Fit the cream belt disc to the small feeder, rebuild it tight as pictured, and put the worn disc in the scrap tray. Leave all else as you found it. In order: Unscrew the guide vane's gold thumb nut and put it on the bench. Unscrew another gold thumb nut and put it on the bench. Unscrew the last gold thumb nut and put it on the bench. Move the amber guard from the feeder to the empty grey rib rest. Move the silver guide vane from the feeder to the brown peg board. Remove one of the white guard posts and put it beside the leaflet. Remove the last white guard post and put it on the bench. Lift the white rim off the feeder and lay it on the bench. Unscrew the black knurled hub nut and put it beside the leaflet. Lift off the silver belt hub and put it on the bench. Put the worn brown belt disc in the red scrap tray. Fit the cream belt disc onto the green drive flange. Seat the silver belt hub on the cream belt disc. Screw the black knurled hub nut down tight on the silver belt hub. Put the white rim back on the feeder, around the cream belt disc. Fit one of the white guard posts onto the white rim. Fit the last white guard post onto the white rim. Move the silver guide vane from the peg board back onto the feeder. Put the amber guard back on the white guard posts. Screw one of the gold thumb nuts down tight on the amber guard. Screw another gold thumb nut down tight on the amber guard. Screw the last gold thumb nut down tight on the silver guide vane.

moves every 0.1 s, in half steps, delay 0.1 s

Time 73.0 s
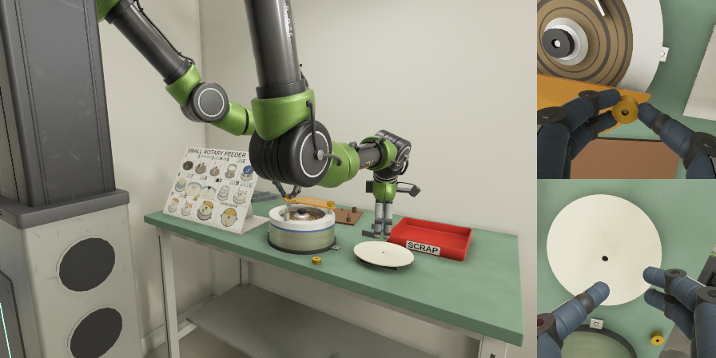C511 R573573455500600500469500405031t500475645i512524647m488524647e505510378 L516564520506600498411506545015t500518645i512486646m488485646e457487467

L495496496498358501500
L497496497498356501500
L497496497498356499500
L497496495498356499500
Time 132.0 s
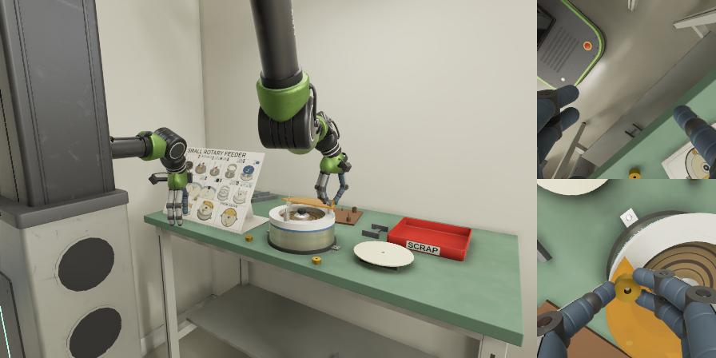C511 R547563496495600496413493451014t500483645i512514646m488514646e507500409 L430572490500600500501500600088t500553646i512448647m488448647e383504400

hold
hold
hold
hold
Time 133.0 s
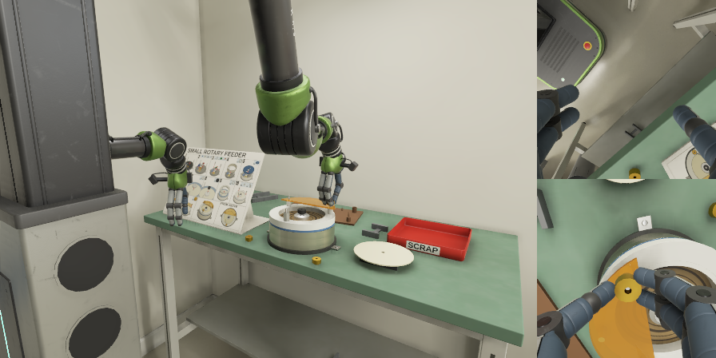C511 R548563496497600496430495429017t500481645i512515647m488516647e507502405 L430572490500600500501500600088t500553646i512448647m488448647e383504401

R501498496500616500500t500495500i500507500m500507499
R499498496500634500500
R499498496499640498500
R499498496499642498500
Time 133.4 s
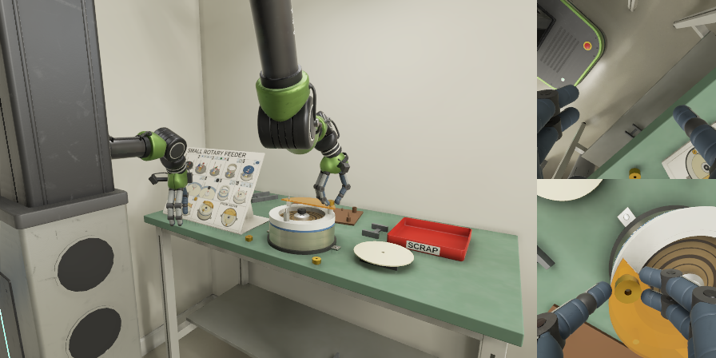C511 R548563496494600499403494479028t500477645i512521647m488522646e507499411 L430572490500600500501500600088t500553646i512448647m488448647e383504401

R499498496499644498500
R499498496498644499500
R499496496498644499500
R497496495498644501500
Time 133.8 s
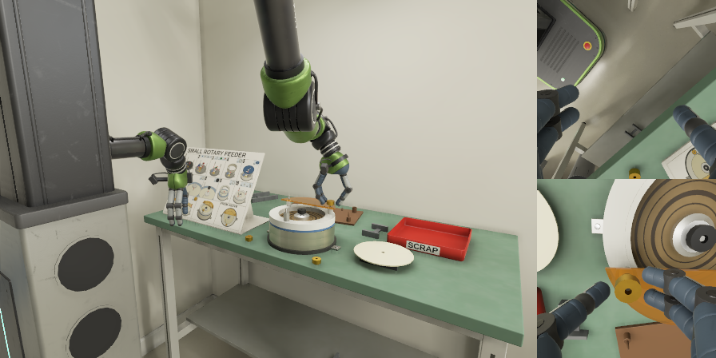C511 R548563496496600503418495557030t500476645i512523647m488523646e510491423 L430572490500600500501500600088t500553646i512448647m488448647e383504401

R497496495498642501500
R497496495498642501500
R497496495499642502500
R497496495499644502500
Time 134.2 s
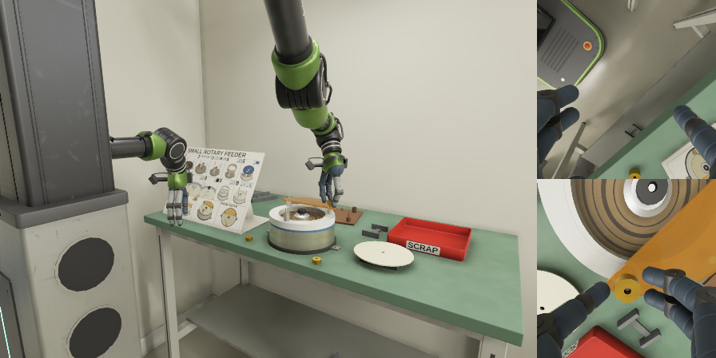C511 R547563496499600505487495599030t500476645i512523647m488523646e517479433 L430572490500600500501500600088t500553646i512448647m488448647e383504400

R497498495499644502500
R497496497499644502500
R497498497501644502500
R496498499501644502500
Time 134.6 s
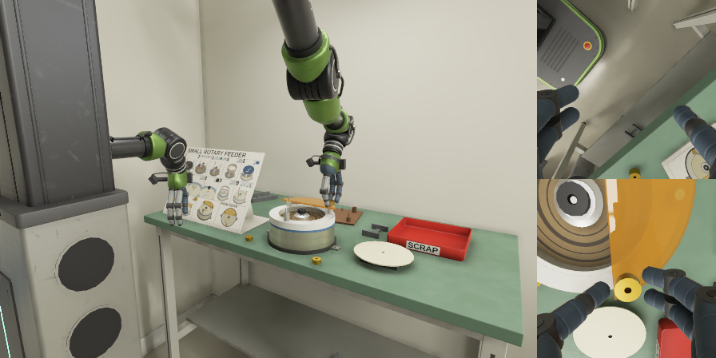C511 R547563496504600503564495576030t500476645i512523647m488523646e523477433 L430572490500600500501500600088t500553646i512448647m488448647e383504400

R498498499501644502500
R498498501502644501500
R498498499502644501500
R498500499504644501500
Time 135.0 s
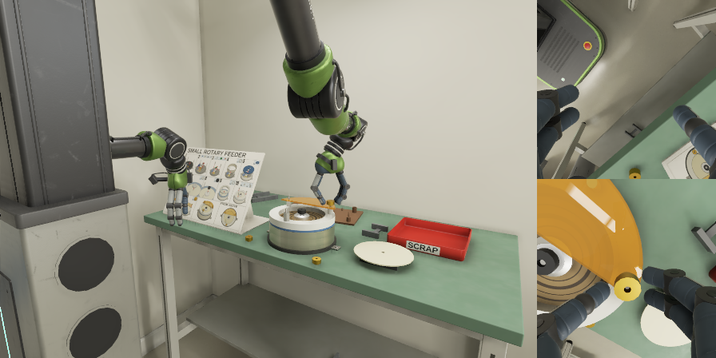C511 R547563496505600499600495504030t500476645i512523647m488523646e522487422 L430572490500600500501500600088t500553646i512448647m488448647e383504400

R500498500504644501500
R500498500504644499500
R502498501502644499500
R500498500502644499500
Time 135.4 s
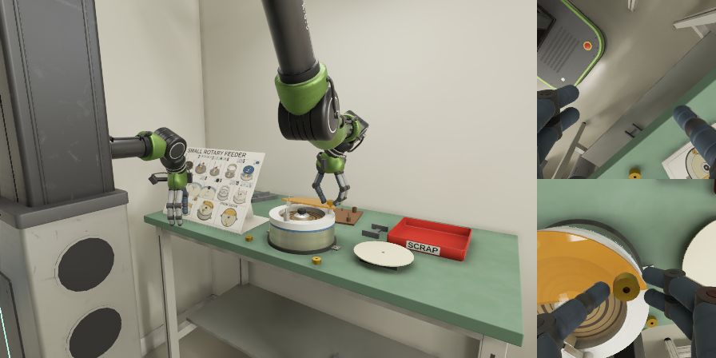C511 R547563496503600496570494429030t500476645i512523647m488523646e516497410 L430572490500600500501500600088t500553646i512448647m488448647e383504400

R499498502502636499500
R499498502505596497500
R499498502503552497500
hold
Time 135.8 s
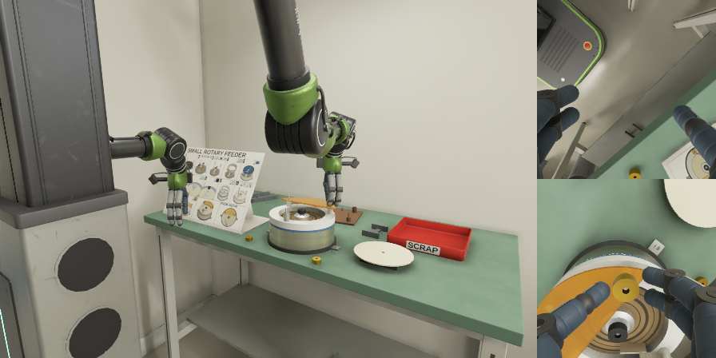C511 R547563496500600495501495400030t500476645i512523647m488523646e510502404 L430572490500600500501500600088t500553646i512448647m488448647e383504401

hold
hold
hold
R501498498500498500500t500504500i500495500m500496500
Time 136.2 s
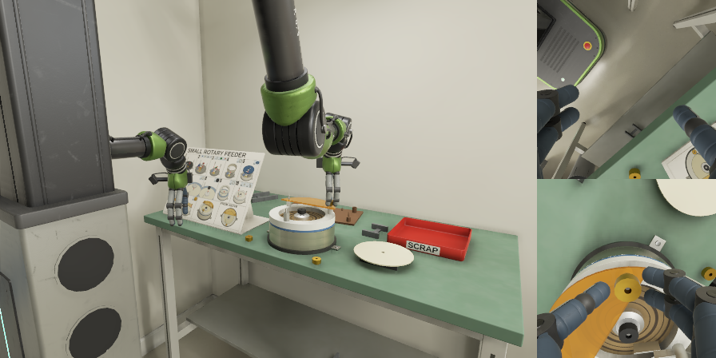C511 R547563496500600495493495400030t500476645i512523647m488523646e509503403 L430572490500600500501500600088t500553646i512448647m488448647e383504401

hold
R500500500500496500500t500504500i500495500m500496500
R498500499500496500500t500504501i500495500m500496501
R498500499500494500500t500504500i500495500m500496500
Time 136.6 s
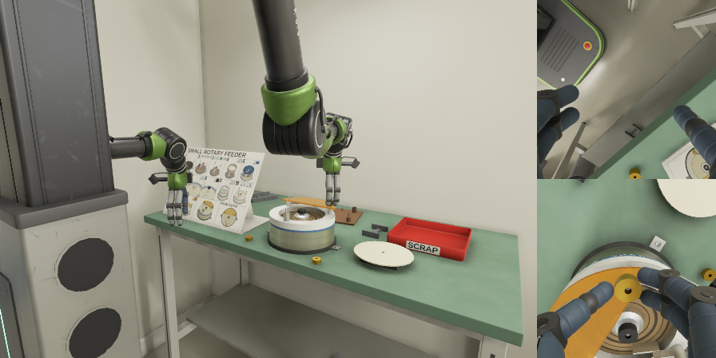C511 R547563496500600495495495400022t500480645i512518647m488520646e510503403 L430572490500600500501500600088t500553646i512448647m488448647e383504401

R499498498500492500500t500505500i500495500m500495500
R499498498502472501500t500503500i500499500m500495500
R499498498500448500500t500501500i500498499m500499500
R499498498500412500500t500505498i500495498m500497499
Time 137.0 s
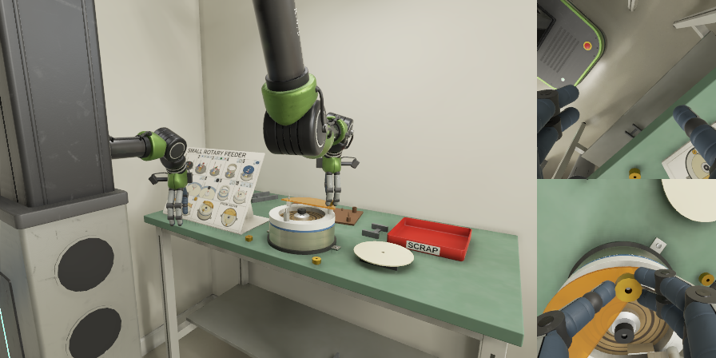C511 R547563496501600495504495400017t500482646i512516647m488516647e510502403 L430572490500600500501500600088t500553646i512448647m488448647e383504401

R499498498500382500500t500509496i500492497m500495498
R497498497502362501500m500495498
R497498497501354502500t500510496m500494497
R497498495501354502500t500511496i500492497
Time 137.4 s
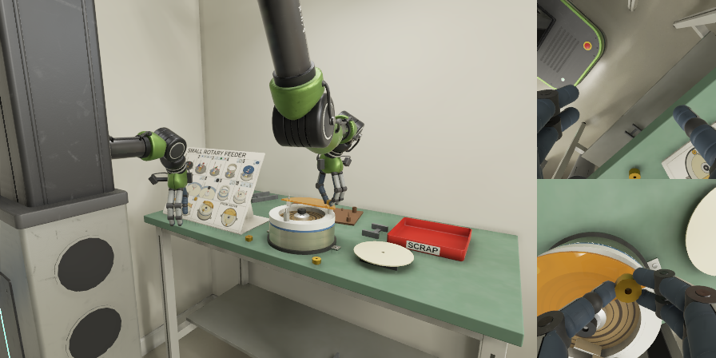C511 R547563496504600496564494424015t500483645i512515647m488515646e514499408 L430572490500600500501500600088t500553646i512448647m488448647e383504401

R497496495499352502500m500493498
R500496494499352502500
R500496494498352501500
R500496494498352501500
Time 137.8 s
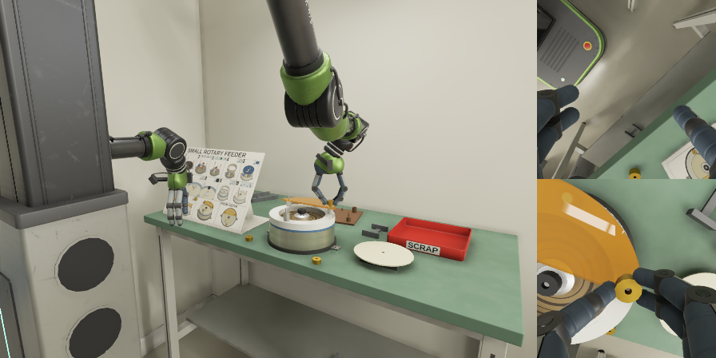C511 R547563496506600501600494498014t500483645i512514646m488515646e521490419 L430572490500600500501500600088t500553646i512448647m488448647e383504400

R500496494498354501500
R502496494498354501500
R502496494498352499500
R502496494498352499500
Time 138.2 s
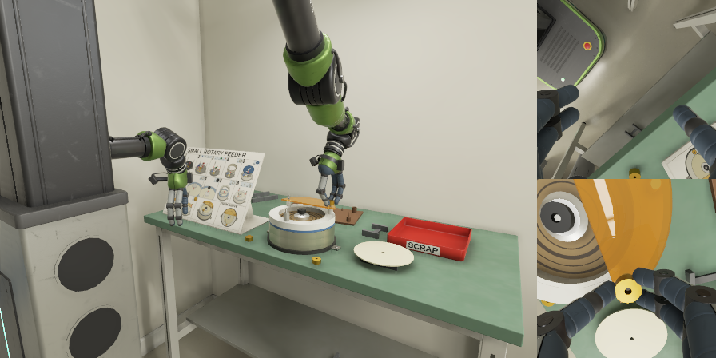C511 R547563496502600505568495574014t500483645i512514646m488515646e523479431 L430572490500600500501500600088t500553646i512448647m488448647e383504400

R501498496499352498500
R503498497499352498500
R503498497499352498500
R503498497499352496500
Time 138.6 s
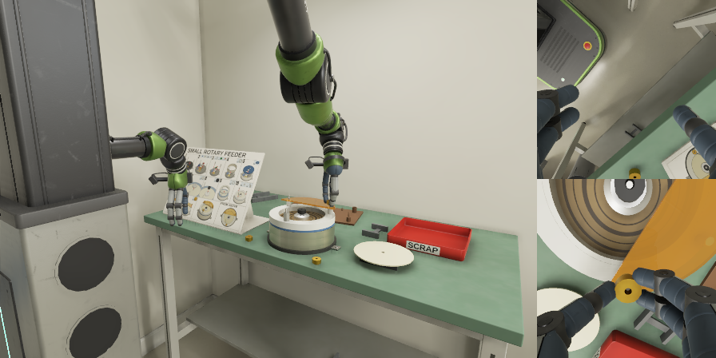C511 R547563495498600506489494599014t500483645i512514646m488515646e518478434 L430572490500600500501500600088t500553646i512448647m488448647e383504400

R502498499499352496500
R502498499499350496500
R502498499501358496500
R502498499501398496500
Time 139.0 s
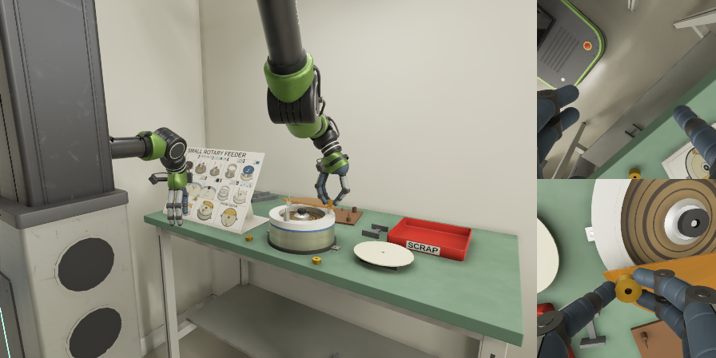C511 R547563496494600502418494557014t500483645i512514646m488515646e511489425 L430572490500600500501500600088t500553646i512448647m488448647e383504400

hold
R501498498501480496500
hold
hold
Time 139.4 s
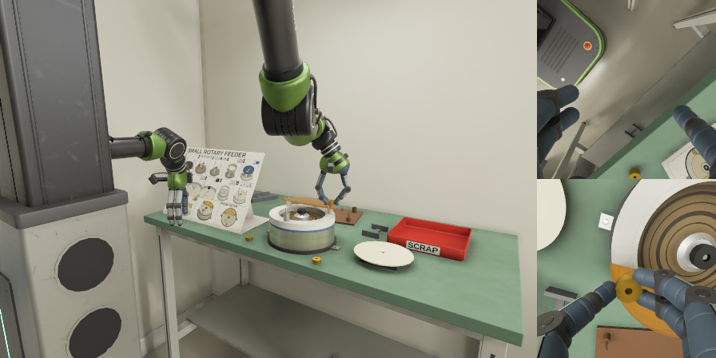C511 R548563496495600500404495526014t500484645i512514646m488515647e508494418 L430572490500600500501500600088t500553646i512448647m488448647e383504400

hold
R501494498
R501492498
hold
hold
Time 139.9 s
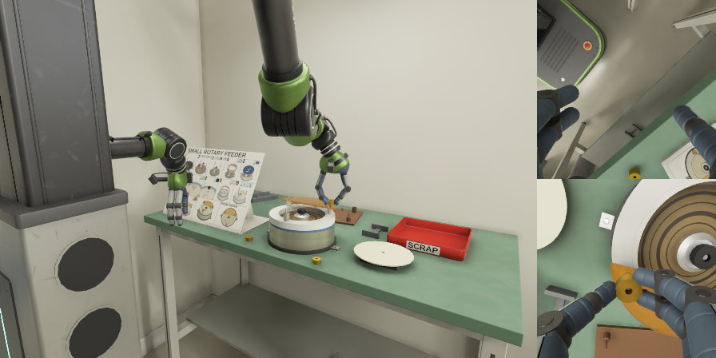C511 R548563496496600501403496526014t500484645i512514646m488515647e508495418 L430572490500600500501500600088t500553646i512448647m488448647e383504400

hold
R499498498
hold
R499488498
R499472498
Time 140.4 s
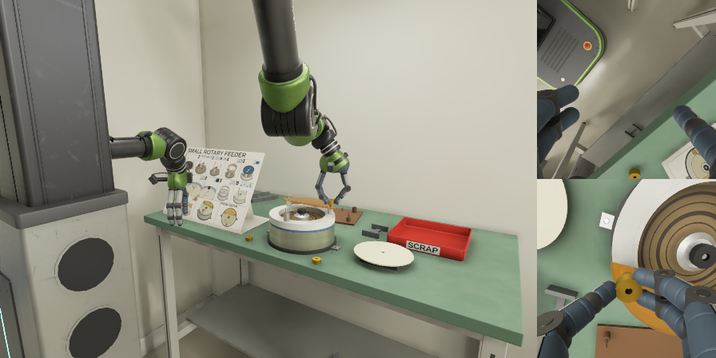C511 R548562496496600501404496526014t500484645i512514646m488515647e508495418 L430572490500600500501500600088t500553646i512448647m488448647e383504400

R505460497500496500500
R514454494500486500500m500492496
R533466489500464500500
R553484484500436500500
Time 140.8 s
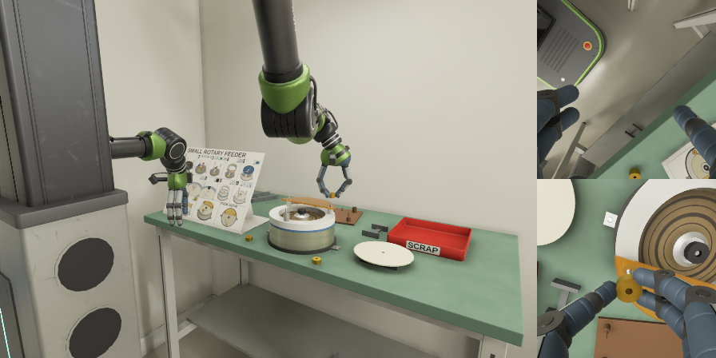C511 R549556496496600501402496522014t500484645i512514646m488515646e508495417 L430572490500600500501500600088t500553646i512448647m488448647e383504400

R568504481500416500500
R572516482500410500500
R566532482501418498500
R557548486501432498500
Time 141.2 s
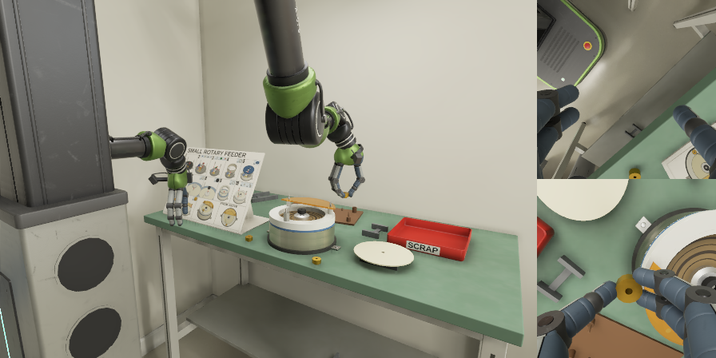C511 R560557493495600498403495476014t500484645i512514646m488515646e511498411 L430572490500600500501500600088t500553646i512448647m488448647e383504400

R541564487501452498500
R524576490
R510582495
R503586497
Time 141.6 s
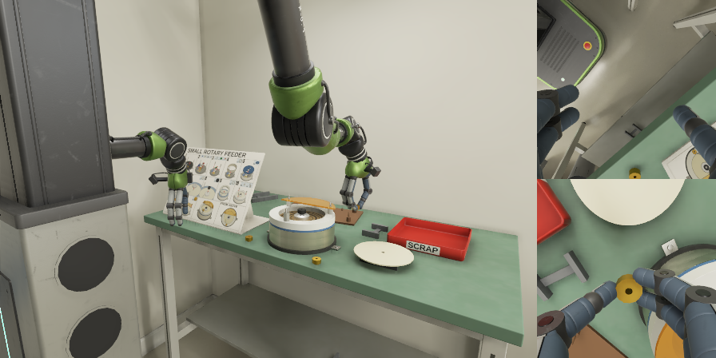C511 R566568492497600496413495452014t500484645i512514646m488515646e514499409 L430572490500600500501500600088t500553646i512448647m488448647e383504400

R501586498
R499586498502500501500
R499580498
R499574498
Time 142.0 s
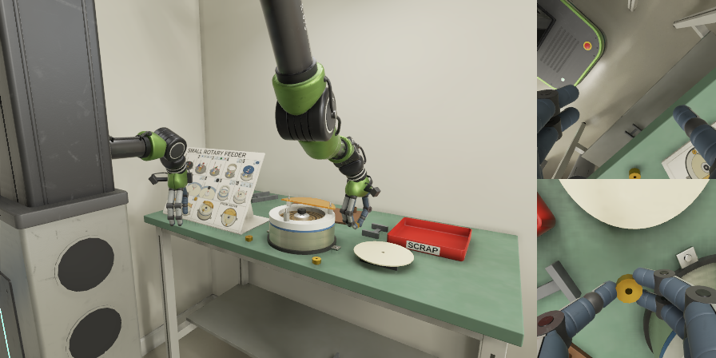C511 R567583491496600496413495451014t500484645i512514646m488515646e516496412 L430572490500600500501500600088t500553646i512448647m488448647e383504400

R499558498
R499542498
R499524498
hold
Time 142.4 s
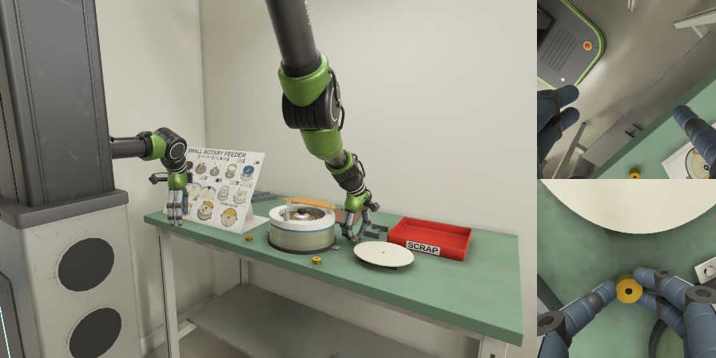C511 R567593491496600497413495451014t500484645i512514646m488515646e519491418 L430572490500600500501500600088t500553646i512448647m488448647e383504400

R499502498
hold
hold
hold
Rt500507497i500494498m500494498 L508470509
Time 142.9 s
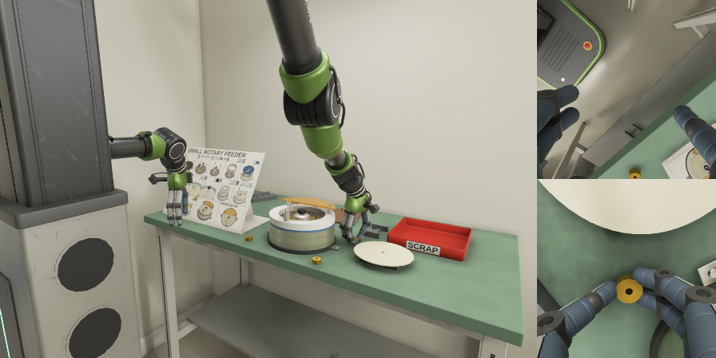C511 R567593492496600497413496451014t500484645i512514646m488515646e520489420 L430572490500600500501500600088t500553646i512448647m488448647e383504400

Rt500502499i500498499m500498499 L516438522500502500500
R499498498t500499500i500501500m500501500 L529400536500504500500
R499496498t500498500i500502500m500502500 L534378546
R499482498t500497500i500503500m500503500 L539364549500504500500
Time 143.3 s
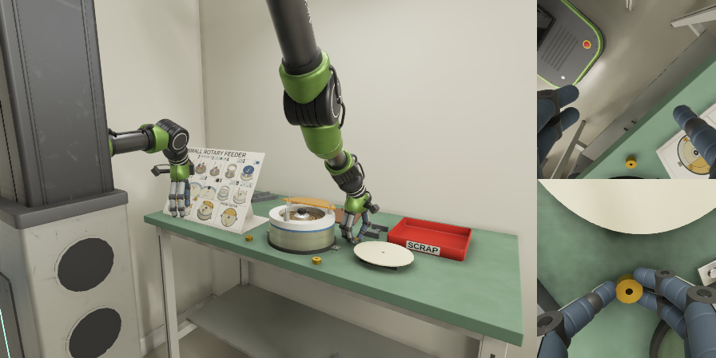C511 R567593492496600497413496451015t500483645i512515646m488516646e520489420 L433564493500600500502500600088t500553646i512448647m488448647e385505403

R501464496t500496500i500504500m500504500 L539360551500504500500
R506446481501500498500t500494500i500507500m500506500 L539358551500506500500
R515436463501502498500i500505500m500504500 L539356551
R529436431503506497500 L539356549500504500500
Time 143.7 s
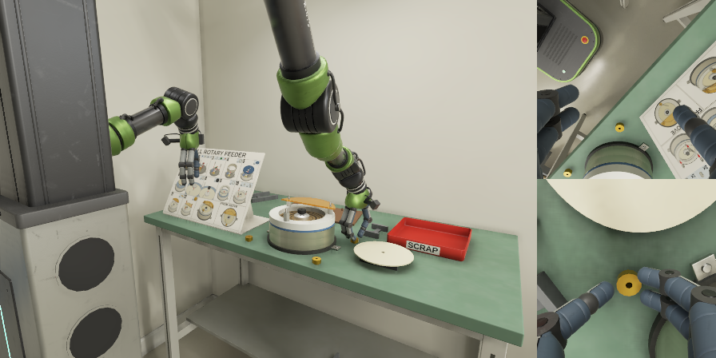C511 R567589491497600497413496451025t500479645i512520647m488521646e518494415 L439541502500600500504500600088t500553646i512448647m488448647e392510415

R542440408503508497500t500499501 L539360549500504500500
R549446393503510497500 L535376544
R551450394501510496500 L529396536499504502500
R543456406501510496500m500500501 L518432522
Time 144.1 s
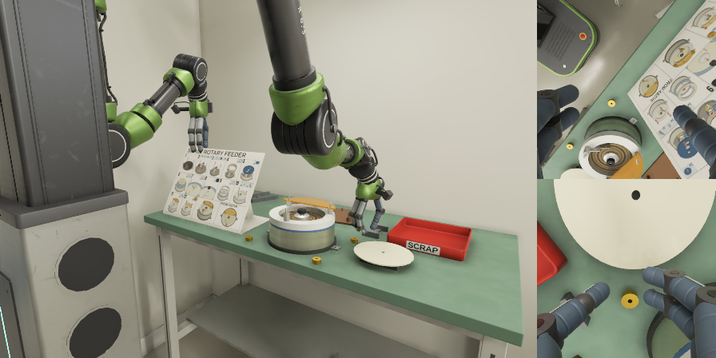C511 R573579479499600499411498455030t500476646i512523647m488523646e513503400 L446518511501600500507500600088t500553646i512448647m488448647e405512434

R533464424
R521476450501504498500
R510488474
hold
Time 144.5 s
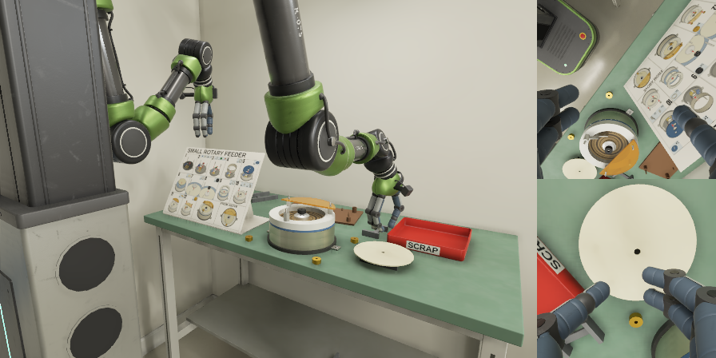C511 R580573465500600500409500459030t500476646i512523647m488523647e511507390 L448509514500600500508500600088t500553646i512448647m488448647e411511443

L498500499
hold
hold
hold
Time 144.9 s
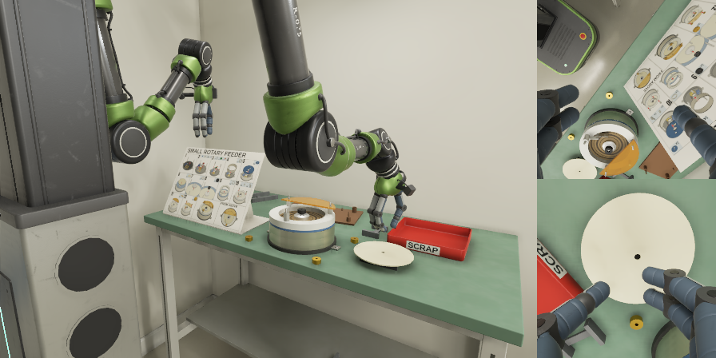C511 R580572464500600500409500459030t500476646i512523647m488523647e511507390 L448510514500600500508500600088t500553646i512448647m488448647e411511443

hold
B504501500
B512502500
B522503500
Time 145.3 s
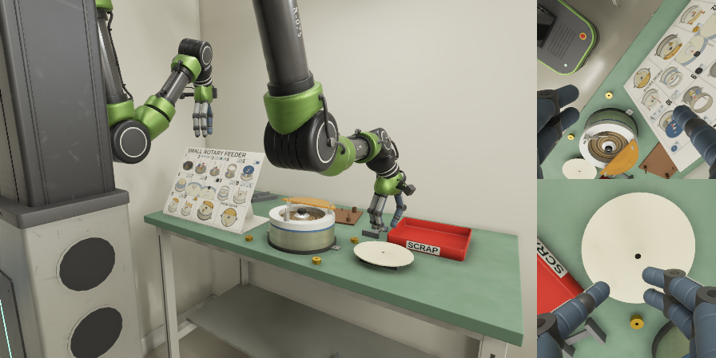C511 R581572465500600500409500459030t500476646i512523647m488523647e511507390 L448509514500600500508500600088t500553646i512448647m488448647e411511443

L502502507498500499500 B530504500
B538505500
B544507500
B549508501
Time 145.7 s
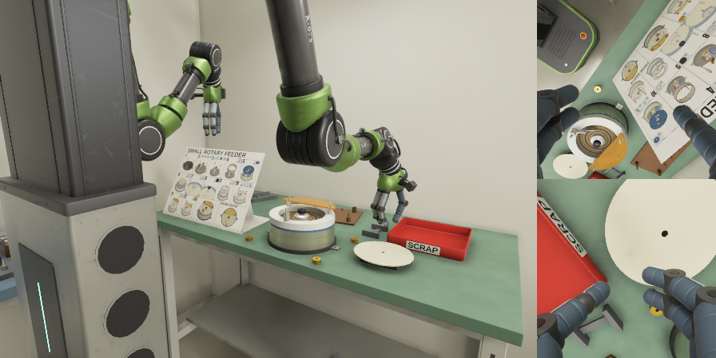C511 R587572477500600500409500459030t500476646i512523647m488523647e517507400 L455509526500600500508500600088t500553646i512448647m488448647e417511454

B553508501
B555508500
B556508500
B555508500
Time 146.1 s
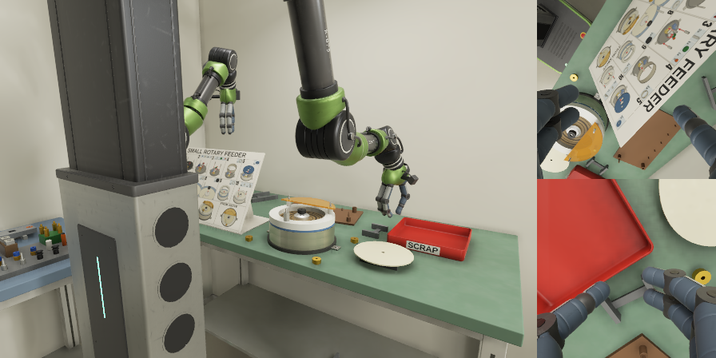C511 R598572497500600500409500459030t500476646i512523647m488523647e527507420 L466509547500600499508501600088t500553646i512448647m488448647e427511473

B553507500
B549507500
B544507501
B537506501
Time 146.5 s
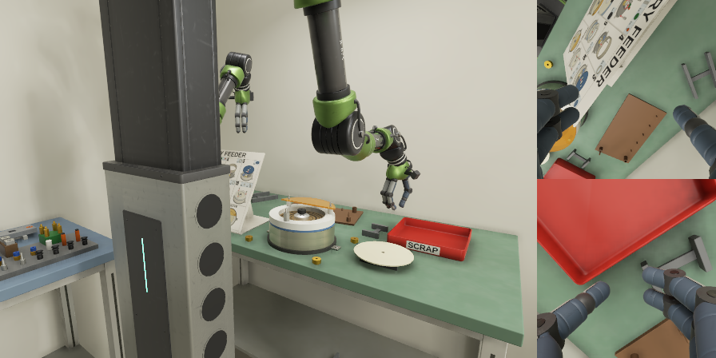C511 R609573517500600500409500459030t500476646i512523647m488523647e538507440 L476510566500600499508501600088t500553646i512448647m488448647e438511493

B529504500
B521503500
B513502500
hold
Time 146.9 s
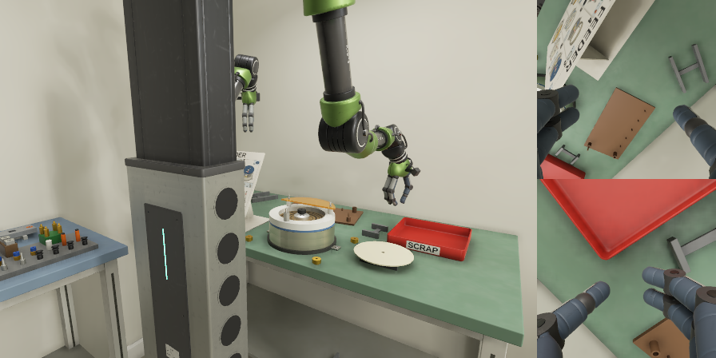C511 R614572527500600500409500459030t500476646i512523647m488523647e544507451 L481510576500600499508501600088t500553646i512448647m488448647e444511504

hold
L499498496
hold
hold
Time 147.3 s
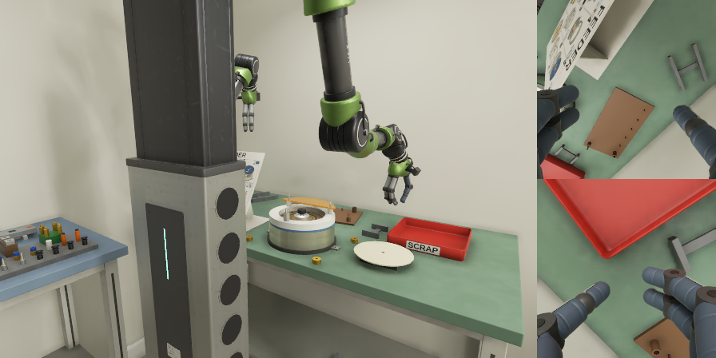C511 R614572527500600500409500459030t500476646i512523647m488523647e544507452 L481509576500600500508500600088t500553646i512448647m488448647e445511505

hold
hold
hold
hold
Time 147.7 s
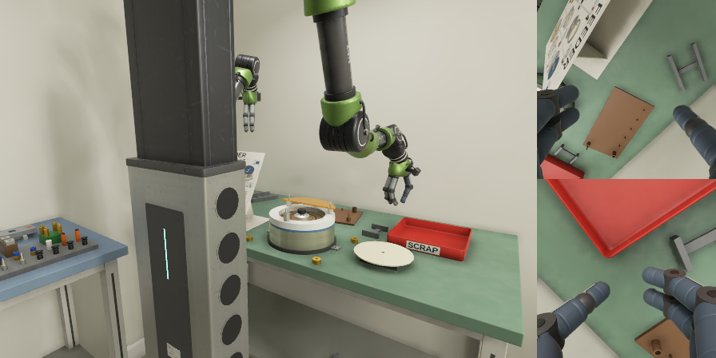C511 R614572528500600500409500459030t500476646i512523647m488523647e545507453 L482510577500600499508501600088t500553646i512448647m488448647e445511506

L508486481500504500500
L522480467500508500500
L551488436500516500500
L575506410500522500500
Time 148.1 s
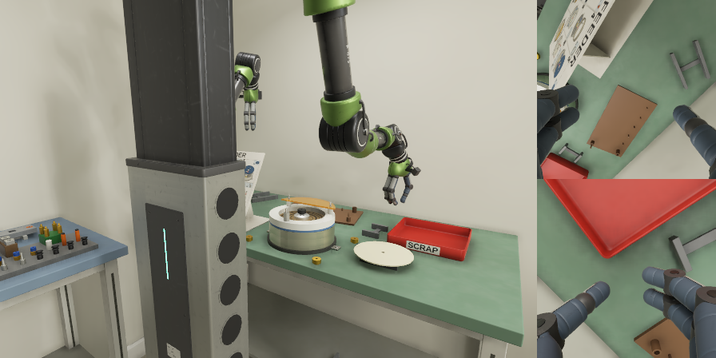C511 R614572527500600500409500459030t500476646i512523647m488523647e545507452 L484508574500600499510501599088t500553646i512448647m488448647e445511506

L591522385500528500500
L596528376500530500500
L597530372501532498500
L599530373499532498500
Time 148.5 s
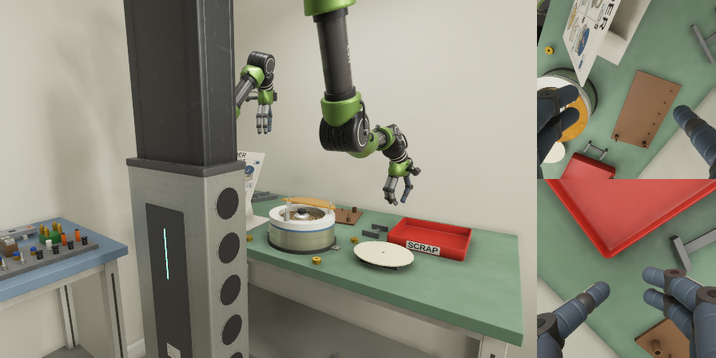C511 R614572527500600500409500459030t500476646i512523647m488523647e545507452 L499511556499600500526500597088t500553646i512448647m488448647e444512500

L601532374499532498500
L601532374499532498500
L601532374498532499500
L598534375498532499500
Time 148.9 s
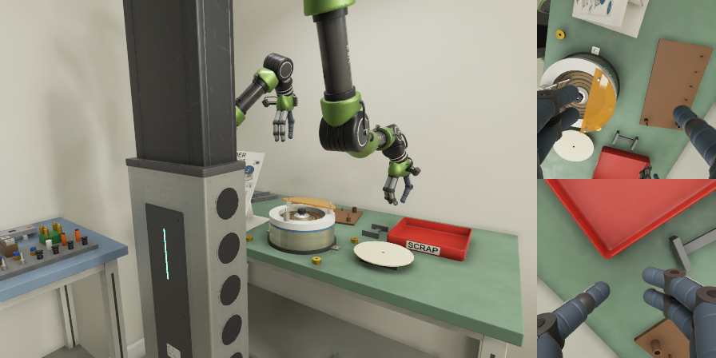C511 R614572527500600500409500459030t500476646i512523647m488523647e545507453 L516516535499600501543500590088t500553646i512448647m488448647e443512497

L589546385499530498500
L578560400499528498500
L555578427499520498500
L535590452
